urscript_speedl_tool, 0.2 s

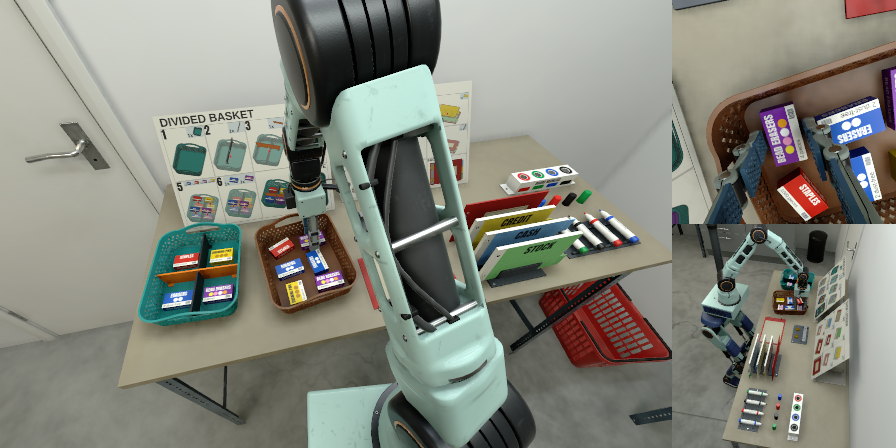R -64 585 472, 0 100 0, 31 0 -95, 44. Base. Camera 615, 0 75 66, 100 0 0

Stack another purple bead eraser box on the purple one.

speedl(in_tool([-0.002, 0.003, 0.009, 0.00, 0.00, 0.00]), a=5)
rq_move(173)
set_base([0.000, 0.000, 0.00])
